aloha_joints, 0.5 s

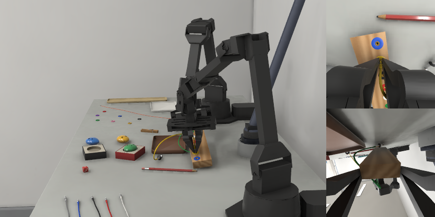R joints 52 16 149 138 68 -162, 190 -98 75, -1 98 -18, -99 1 14, 60. L joints 63 13 108 16 52 -49, 203 84 52, -14 -22 -97, 97 -23 -9, 6. Camera 333 1450 527, -2 -97 -24, -100 3 -2
[1.105, 0.233, 1.891, 0.287, 0.904, -0.852, 0.08, 0.909, 0.275, 2.602, 2.416, 1.190, -2.824, 0.91]

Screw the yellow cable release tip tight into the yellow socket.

[1.105, 0.233, 1.891, 0.289, 0.904, -1.844, 0.02, 0.910, 0.275, 2.602, 2.416, 1.190, -2.824, 0.84]
